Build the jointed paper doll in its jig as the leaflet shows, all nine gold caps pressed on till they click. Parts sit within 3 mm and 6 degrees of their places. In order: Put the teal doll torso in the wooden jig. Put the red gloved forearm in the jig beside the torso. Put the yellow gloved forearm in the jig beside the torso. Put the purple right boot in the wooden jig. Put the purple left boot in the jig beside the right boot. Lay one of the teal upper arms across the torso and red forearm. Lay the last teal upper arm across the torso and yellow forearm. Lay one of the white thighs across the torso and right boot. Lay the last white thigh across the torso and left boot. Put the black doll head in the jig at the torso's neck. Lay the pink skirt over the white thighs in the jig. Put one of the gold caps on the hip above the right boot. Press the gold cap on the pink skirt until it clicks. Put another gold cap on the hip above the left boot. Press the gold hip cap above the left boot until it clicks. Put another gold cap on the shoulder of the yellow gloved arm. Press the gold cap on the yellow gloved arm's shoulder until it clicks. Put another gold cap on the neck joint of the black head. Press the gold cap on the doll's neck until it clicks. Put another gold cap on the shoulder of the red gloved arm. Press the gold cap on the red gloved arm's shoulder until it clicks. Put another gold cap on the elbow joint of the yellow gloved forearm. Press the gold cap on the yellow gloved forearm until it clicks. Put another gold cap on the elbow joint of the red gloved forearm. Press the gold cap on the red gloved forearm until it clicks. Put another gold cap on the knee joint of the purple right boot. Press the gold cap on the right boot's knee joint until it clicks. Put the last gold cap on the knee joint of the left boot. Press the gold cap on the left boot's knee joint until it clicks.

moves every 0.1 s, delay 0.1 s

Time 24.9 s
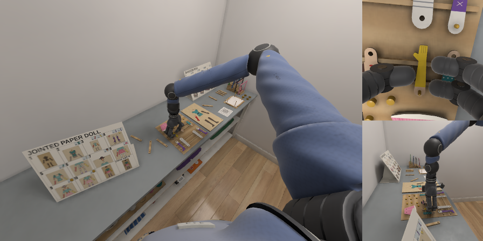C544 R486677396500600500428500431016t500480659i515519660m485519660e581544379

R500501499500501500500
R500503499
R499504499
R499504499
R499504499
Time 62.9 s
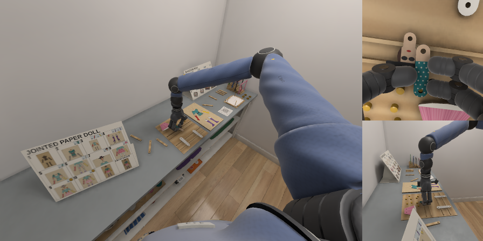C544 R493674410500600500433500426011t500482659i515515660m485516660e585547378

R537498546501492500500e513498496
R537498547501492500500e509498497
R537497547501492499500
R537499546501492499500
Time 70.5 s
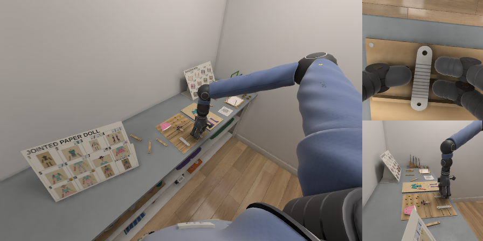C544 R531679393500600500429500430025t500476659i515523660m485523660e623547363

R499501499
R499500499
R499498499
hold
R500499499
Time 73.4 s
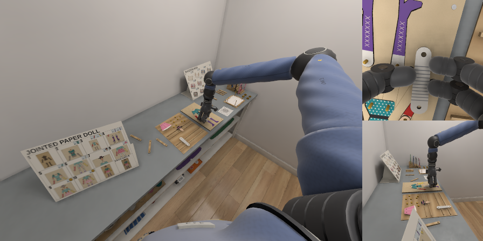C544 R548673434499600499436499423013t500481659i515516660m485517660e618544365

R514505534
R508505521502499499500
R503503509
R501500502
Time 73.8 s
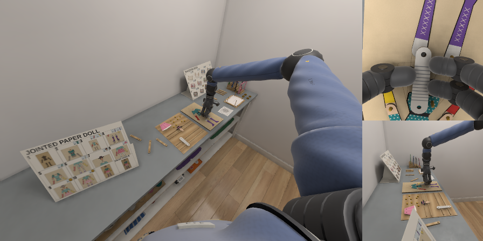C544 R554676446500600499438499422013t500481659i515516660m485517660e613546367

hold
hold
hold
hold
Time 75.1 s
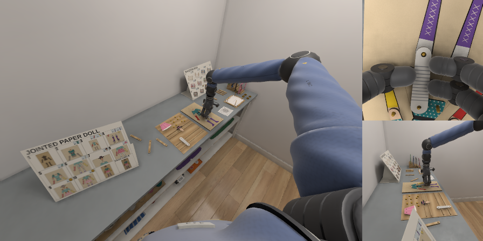C544 R554679447500600500437500423013t500481659i515516660m485517660e613547368

R499501499
R500500498
hold
R500500499
hold
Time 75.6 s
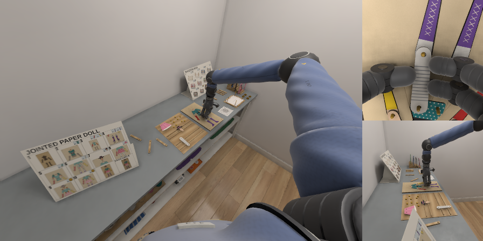C544 R554679447500600500437500423013t500481659i515516660m485517660e613548368

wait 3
R499498499500500500500
hold
hold
R500498499
Rt500503499i500498499
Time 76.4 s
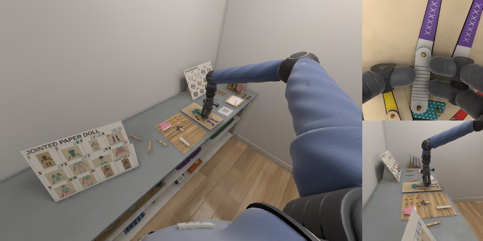C544 R554679447500600499437499423013t500481659i515516660m485517660e613548368

Rt500501500i500499500m500499500
Rt500499500i500501500m500501500
Rt500498500i500502500m500502500
Rt500497500i500503500m500503500
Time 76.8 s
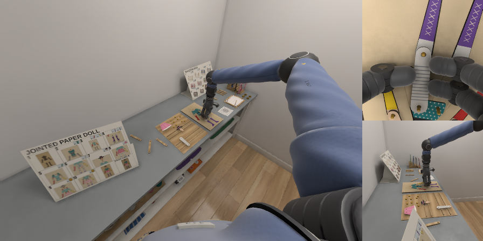C544 R554679447500600499437499423014t500480659i515516660m485517660e613548368

Rt500498500m500502500
hold
hold
R499492498t500499500i500503500m500502500
R498486497501500500500t500497500i500506500m500504500
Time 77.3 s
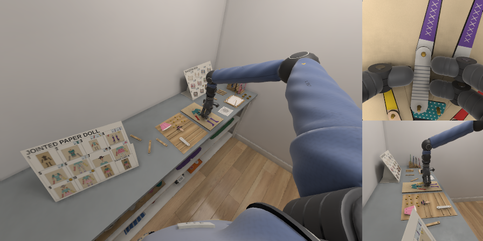C544 R554679447500600499437499423018t500478659i515519660m485519660e613548368

R493483489i500504500
R485485477500501500500
R476488463500502500500
R469491453e505497497
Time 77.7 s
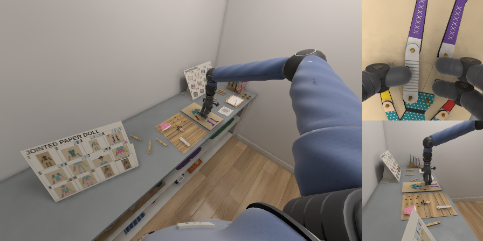C544 R551674442500600500436500423025t500476659i515523660m485523660e616545366

R466493449499502500500e501496499
R465495448499502500500
R465497448499502500500
R466498448499502500500
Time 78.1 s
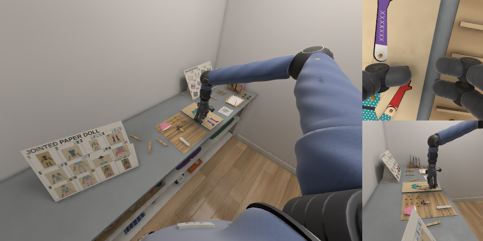C544 R537671422500600501434501425025t500475659i515523660m485523660e618543365

R466499448499503500500
R465500448e490504506
R466501448499502501500e487504507
R466502449499502501500e484505508
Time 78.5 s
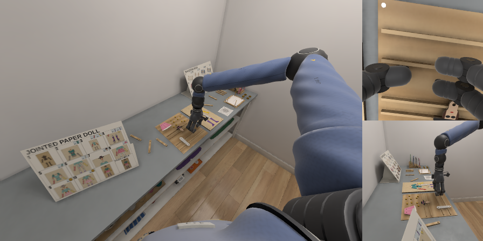C544 R520671397501600501431501428025t500475659i515523660m485523660e613544368

R469504453499502500500
R473506458499502500500
R480506470
R488507481
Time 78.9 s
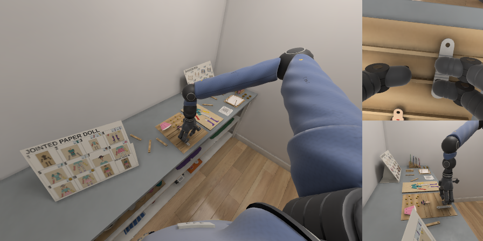C544 R509672380501600501429501430025t500475659i515523660m485523660e607546371

R495504491
hold
R499499499
hold
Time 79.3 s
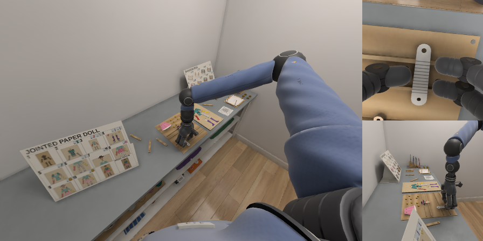C544 R506675375500600500429500430025t500475659i515523660m485523660e604548373

hold
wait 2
R500501499
R500503499
R499504499
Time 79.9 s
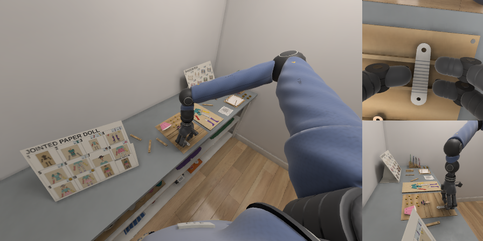C544 R506675375500600500429500430025t500475659i515523660m485523660e604548373

R499504499
R499504499
R499503499
R500501499
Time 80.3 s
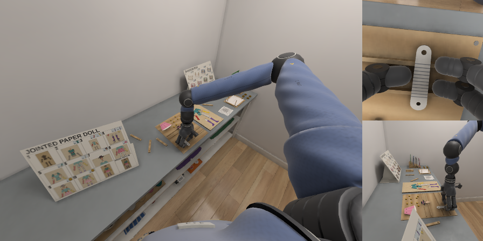C544 R506678375500600500429500430025t500475659i515523660m485523660e604550373

R500501499
R499501499
R499501499
hold
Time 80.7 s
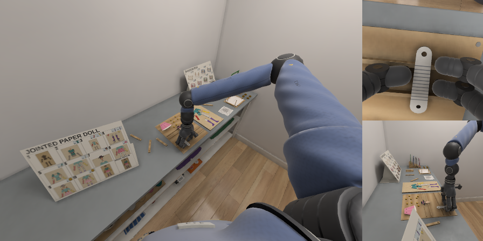C544 R506679375500600500429500430025t500475659i515523660m485523660e604551373

R499499499
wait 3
Ri500500501
hold
Rt500505500i500497501m500496500
R500499499i500495500m500495500
Rt500505500i500495500m500495500
Rt500503500i500495500m500495500
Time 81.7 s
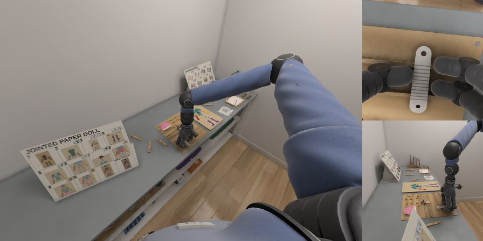C544 R506679375500600500429500430019t500479659i515521660m485520660e604551373

Rt500503500i500495500m500495500
Rt500499500i500495500m500498500
Rt500500499i500500499m500499499
Rt500502498i500499499m500498498
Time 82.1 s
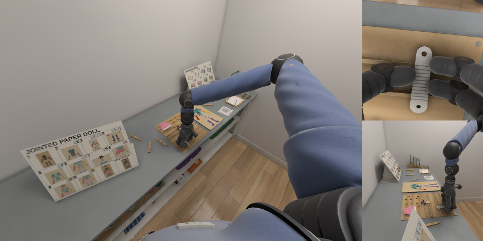C544 R506679375500600500429500430013t500480659i515515660m485516661e604551373

R499498499
R499493499t500503498i500498499m500497499
R500488500
R506486509t500503499
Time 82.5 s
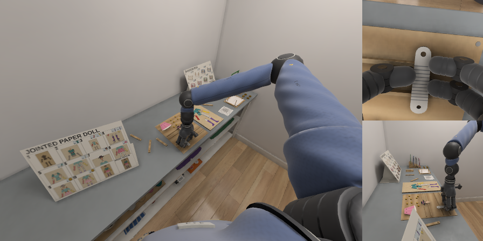C544 R506678375500600500429500430013t500480658i515516660m485516660e604550373

R513488522
R522491537500501500500
R529493547500502500500e521494490
R532495552500503500500
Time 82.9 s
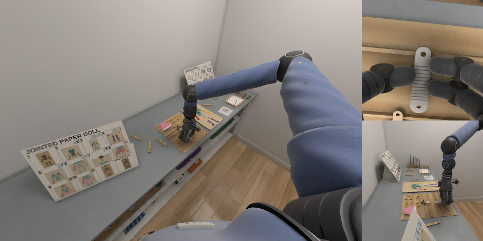C544 R512673385500600500428500430013t500481659i515516660m485516660e610547370

R532496553500503500500
R533498553
R532499553501502499500e506500497
R532500553502503499500e501498499
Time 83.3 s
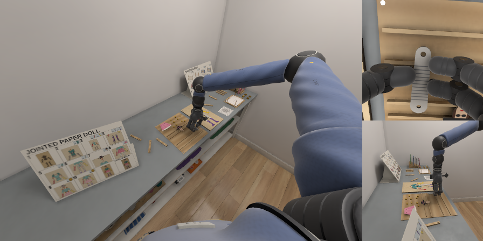C544 R526673408499600499426499433013t500480659i515516660m485516660e617547366

R531500552502503499500
R530502548501502499500
R527503543501502500500
R519505531
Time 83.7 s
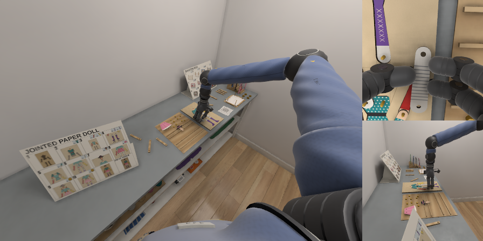C544 R540672431500600499424499435013t500480659i515516660m485516660e616545367

R511505518
R504503508
hold
hold
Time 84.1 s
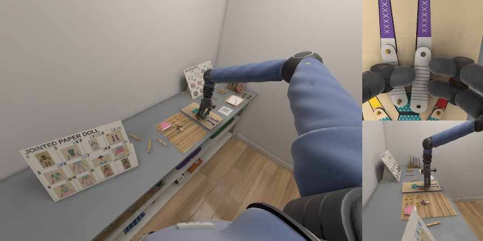C544 R547675441499600499423499436013t500480659i515516660m485516660e615548367

hold
hold
R499498498500502500500
R499498497500503500500
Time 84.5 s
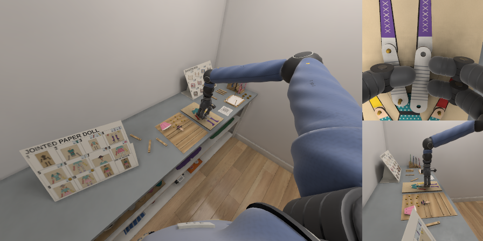C544 R547675441500600500423500436013t500480659i515516660m485516660e615548367

R499499498
R499500498
R499502499
R499502499
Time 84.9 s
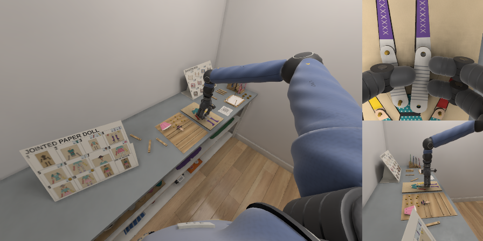C544 R547676440500600500421499438013t500480659i515516660m485516660e615548367

R499502499
R499502499
R499502498
R499501498
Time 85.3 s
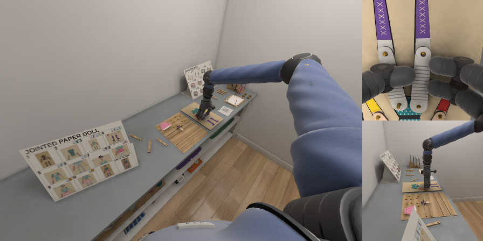C544 R546677440500600500421499438013t500480659i515516660m485516660e615549367

R500500499
hold
hold
hold
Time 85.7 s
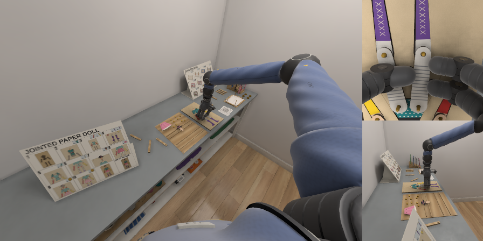C544 R547678440499600500421499438013t500480659i515516660m485516660e615549367

Rt500502499i500499500m500499500
Rt500501500i500499500m500499500
Rt500498500i500501500m500501500
Rt500497500i500503500m500503500
hold
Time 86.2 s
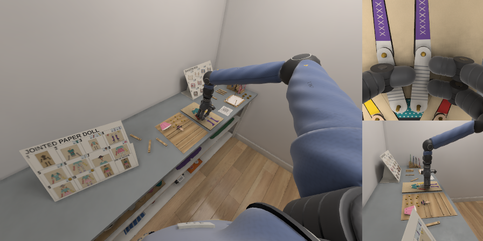C544 R547678440500600500421499438014t500480659i515516660m485516660e615549367

Rt500499500i500503500
Rt500501500
hold
hold
R499491499t500493500i500507500m500507500
